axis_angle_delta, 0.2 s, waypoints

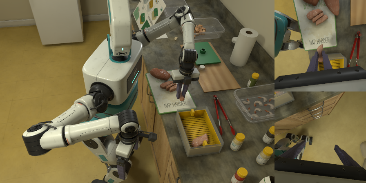R 269 -395 159, 0 0 -100, 0 -100 0, 128. L 379 66 129, -1 0 -100, 85 52 0, 18. Base. Camera 451 -846 1048, -23 66 -71, 94 34 2

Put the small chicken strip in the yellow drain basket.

right position: 0.0 0.0 0.0; rotation: 0.99 0.12 0.05 0.1
left position: 3.2 -3.9 0.2; rotation: -0.06 -0.13 -0.99 1.6; gripper: 1.4
base: 0.0 0.0 0.0
